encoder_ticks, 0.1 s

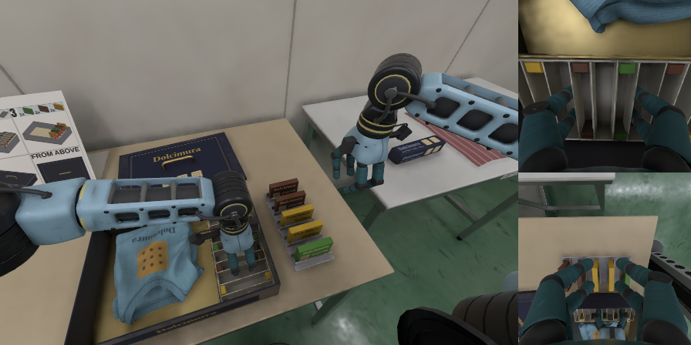R joints 98 81 -86 123 -81 100 44, 382 -318 189, 0 1 -100, -100 1 0, 29, tips 18 -23 132, 19 23 131, -19 22 131, -19 -23 131. L joints 88 9 -103 100 -94 77 92, 364 -46 34, 0 0 -100, 100 0 0, 68, tips 19 41 130, 19 -43 131, -19 -43 131, -19 41 131. Torso joints 654. Base. Head -17 46. Camera 130 -26 555, 66 -21 -72, -30 -95 0
3168,2965,1075,3444,1123,3181,2544,29,18,-23,132,19,23,131,-19,22,131,-19,-23,131,3050,2148,872,3188,975,2924,3094,68,19,41,130,19,-43,131,-19,-43,131,-19,41,131,654,0,0,2048,1851,2573

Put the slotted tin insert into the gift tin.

3168,2965,1075,3444,1123,3181,2544,30,18,-23,132,19,23,131,-19,23,131,-19,-23,131,3042,2147,864,3183,966,2917,3095,53,19,27,129,19,-18,128,-19,-18,128,-19,18,128,654,0,0,2048,1851,2573
